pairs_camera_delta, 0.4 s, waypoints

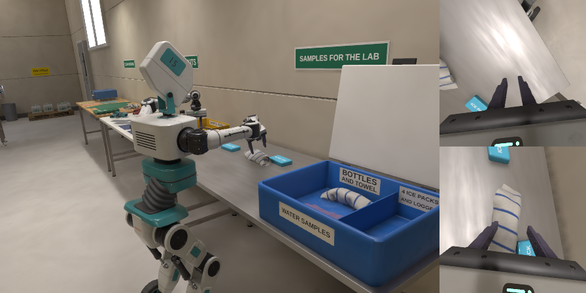R 248 13 2041, 22 64 74, 88 -46 13, 82. L -143 -82 2115, 6 96 28, -100 7 -1, 30. Base. Camera 687, -7 -96 -28

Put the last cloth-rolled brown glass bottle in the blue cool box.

R: position x=+4 y=+32 z=+31 rotation rx=+0.2 ry=+0.1 rz=-0.1 | base forward=+0 left=+0 turn_left=+0.0
